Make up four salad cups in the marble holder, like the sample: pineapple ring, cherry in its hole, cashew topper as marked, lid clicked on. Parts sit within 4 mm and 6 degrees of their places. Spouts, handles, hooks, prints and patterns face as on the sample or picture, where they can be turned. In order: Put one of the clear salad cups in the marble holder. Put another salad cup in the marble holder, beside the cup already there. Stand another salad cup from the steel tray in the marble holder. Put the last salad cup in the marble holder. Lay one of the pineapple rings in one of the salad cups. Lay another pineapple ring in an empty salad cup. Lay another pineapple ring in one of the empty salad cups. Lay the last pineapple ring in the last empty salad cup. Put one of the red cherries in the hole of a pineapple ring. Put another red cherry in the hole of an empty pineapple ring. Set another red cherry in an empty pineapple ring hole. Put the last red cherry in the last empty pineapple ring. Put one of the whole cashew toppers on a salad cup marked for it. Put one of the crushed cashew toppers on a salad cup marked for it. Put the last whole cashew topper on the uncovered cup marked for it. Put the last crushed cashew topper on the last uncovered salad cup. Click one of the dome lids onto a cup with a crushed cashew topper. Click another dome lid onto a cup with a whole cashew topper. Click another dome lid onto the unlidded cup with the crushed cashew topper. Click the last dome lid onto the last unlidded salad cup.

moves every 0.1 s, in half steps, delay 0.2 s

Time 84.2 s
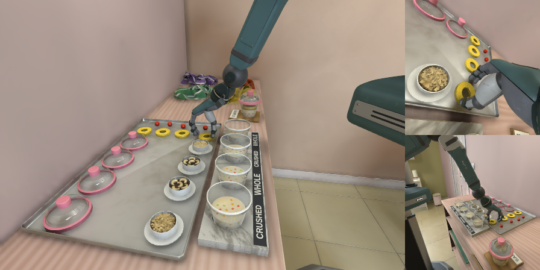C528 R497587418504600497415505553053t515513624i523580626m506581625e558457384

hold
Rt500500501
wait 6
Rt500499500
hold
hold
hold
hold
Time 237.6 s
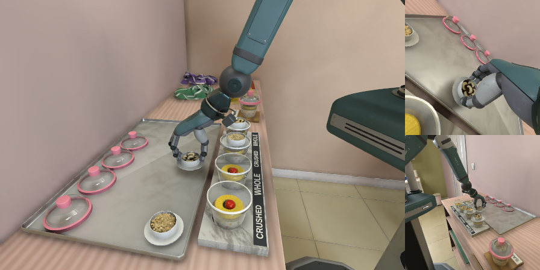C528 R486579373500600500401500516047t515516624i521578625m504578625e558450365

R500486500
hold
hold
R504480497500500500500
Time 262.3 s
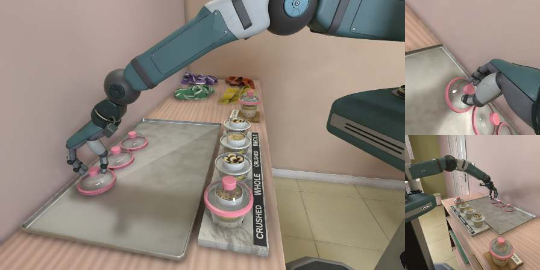C528 R424580359500600500400500504037t515521624i521573625m504573625e534493358

Rt500505500i500495500m500496500
Rt500504500i500495500m500496500
Rt500504500i500495500m500496500
Rt500504500i500494500m500496500
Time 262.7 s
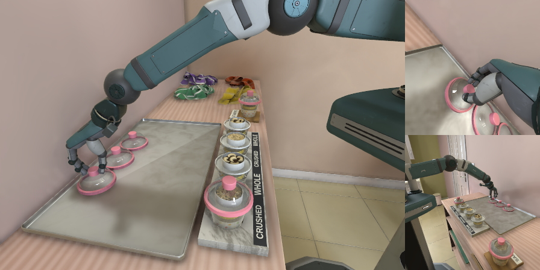C528 R424580359500600500400500504026t515527624i521566626m504568625e534493358

Rt500499500i500499500m500496500
Rm500496500
Rt500504499i500496499m500501500
Rt501510498i500493498m500500499
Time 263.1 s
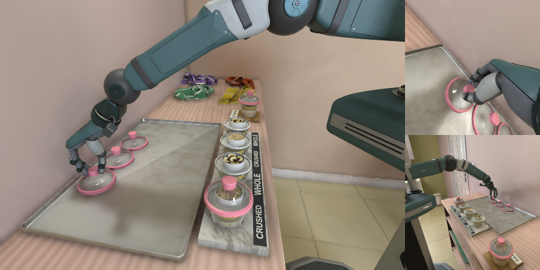C528 R424580359500600500400500504023t515526625i521564626m504564625e535493358

Rt501513497i500492498m500499499
Rt501511497m500497499
R500494500t501510498
R500484500i499492498
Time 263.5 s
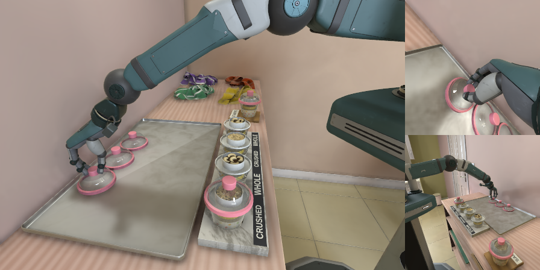C528 R424580359500600500400500504020t515529624i522563626m504565625e535493358

R500468500
R502452500t501511497
R502448500
R502456500i499492497
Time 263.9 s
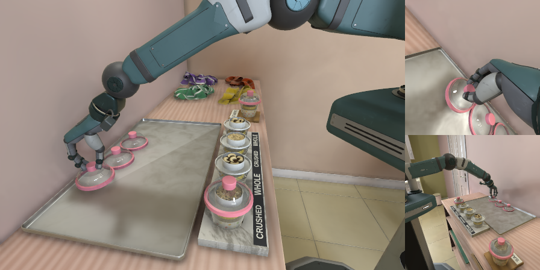C528 R424574359500600500400499504020t515529624i521563626m504564625e536488358

R500470500i499491497
Rt501511497
R500496502t501512497
hold
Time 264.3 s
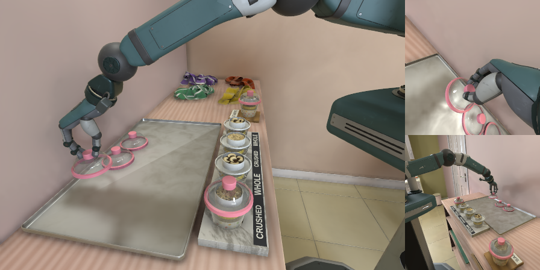C528 R424567358500600500400500504020t515529624i521563626m504564625e537485358

Rm501497499
R510498498i500490497
R526492497t501513497
R552488497
R579484496m500496499
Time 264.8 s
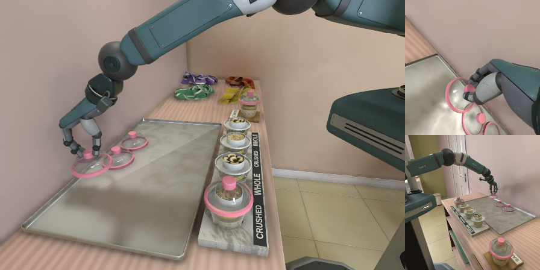C528 R426567358500600500400500504020t515529624i521563626m504565625e538481358

R594482493
R600482492500500498500
R602484492
R602484493
